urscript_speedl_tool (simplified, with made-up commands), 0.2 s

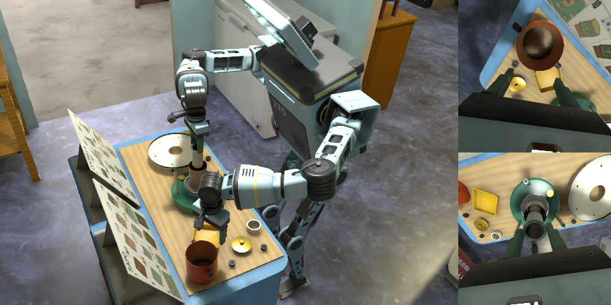R -96 975 1202, 0 100 0, -46 0 89, 47. L -35 1084 887, -1 100 0, -80 0 60, 82. Base. Camera 1247, 1 64 77, 100 -2 0

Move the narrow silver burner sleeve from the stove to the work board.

right: speedl(in_tool([0.026, 0.029, -0.099, 0.00, 0.00, 0.00]), a=5)
right: rq_move(169)
left: speedl(in_tool([-0.158, 0.174, -0.052, 0.00, 0.01, 0.35]), a=5)
left: rq_move(64)
set_base([0.000, 0.000, 0.00])
